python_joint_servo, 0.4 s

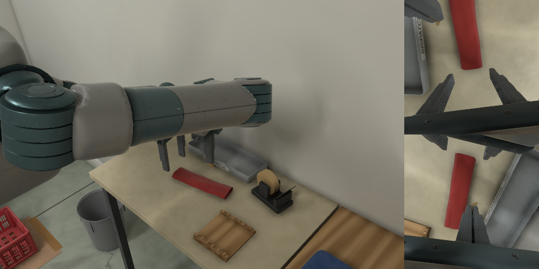R joints 74 10 -107 76 79 -68 -36, 617 -4 90, -1 0 -100, 96 28 -1, 2. L joints 39 22 -60 94 -136 97 158, 552 109 61, 0 0 -100, -98 -21 0, 80. Torso joints 895. Base. Camera -64 -754 916, 54 61 -58, 72 -69 -6
right.servo_j([1.297, 0.178, -1.865, 1.322, 1.381, -1.182, -0.629])
right.gripper.move(0.002)
left.servo_j([0.688, 0.390, -1.047, 1.645, -2.371, 1.687, 2.766])
left.gripper.move(0.080)
torso.move(0.895)
base.move(0.000, 0.000, 0.000)

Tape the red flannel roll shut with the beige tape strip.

right.servo_j([1.270, 0.141, -1.878, 1.276, 1.365, -1.160, -0.564])
right.gripper.move(0.000)
left.servo_j([0.687, 0.389, -1.048, 1.642, -2.372, 1.685, 2.765])
torso.move(0.896)
